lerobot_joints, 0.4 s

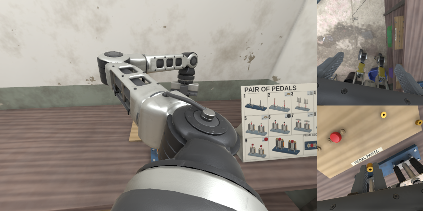R joints 100 34 86 101 74 96 -45, 93 -579 143, 0 21 -98, -100 0 0, 14. L joints 136 21 -114 76 -48 97 -131, 452 109 357, 0 0 -100, 0 -100 0, 110. Torso joints 413. Base. Head -74 32. Camera 64 -87 459, 23 -82 -52, -96 -27 0
{"right_j1.pos": 99.6, "right_j2.pos": 34.1, "right_j3.pos": 85.7, "right_j4.pos": 100.6, "right_j5.pos": 73.8, "right_j6.pos": 96.2, "right_j7.pos": -45.1, "right_grip.pos": 12, "left_j1.pos": 136.3, "left_j2.pos": 21.0, "left_j3.pos": -113.7, "left_j4.pos": 76.0, "left_j5.pos": -47.9, "left_j6.pos": 97.1, "left_j7.pos": -131.5, "left_grip.pos": 100, "t1.pos": 412.9, "forward.pos": 0.0, "left.pos": 0.0, "turn_left.pos": 0.0, "pan.pos": -74.4, "tilt.pos": 31.5}

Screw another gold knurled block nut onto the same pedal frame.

{"right_j1.pos": 101.6, "right_j2.pos": 28.2, "right_j3.pos": 82.5, "right_j4.pos": 112.9, "right_j5.pos": 67.5, "right_j6.pos": 89.8, "right_j7.pos": -80.9, "right_grip.pos": 7, "left_j1.pos": 136.3, "left_j2.pos": 21.0, "left_j3.pos": -113.7, "left_j4.pos": 76.0, "left_j5.pos": -47.9, "left_j6.pos": 97.1, "left_j7.pos": -131.5, "left_grip.pos": 100, "t1.pos": 412.9, "forward.pos": 0.0, "left.pos": 0.0, "turn_left.pos": 0.0, "pan.pos": -74.3, "tilt.pos": 31.5}
